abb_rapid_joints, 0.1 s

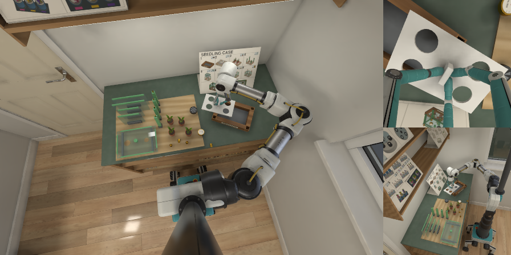R joints 89 58 -86 114 90 -93 -8, 537 -278 133, -2 0 -100, 44 90 -1, 10, tips 0 -13 197, 7 7 196, -7 7 196. Torso joints 372. Base. Camera 55 -18 1031, 35 -6 -93, -17 -99 0
MoveAbsJ [89.5,58.1,-86.3,114.0,90.4,-93.1,-7.7], vmax, fine, tool0;
g_MoveTo 9.5;
Set_thumb [0.0,-12.6,197.4];
Set_index [7.5,7.3,196.3];
Set_middle [-7.5,7.2,196.4];
Set_torso [371.8];
Set_base [0.0,0.0,0.0];

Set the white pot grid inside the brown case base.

MoveAbsJ [88.9,67.2,-85.4,116.6,90.4,-93.7,-12.2], vmax, fine, tool0;
g_MoveTo 0.0;
Set_thumb [0.0,0.1,192.8];
Set_index [4.9,-1.6,193.9];
Set_middle [-5.1,-1.6,194.0];
Set_base [0.0,0.1,0.0];
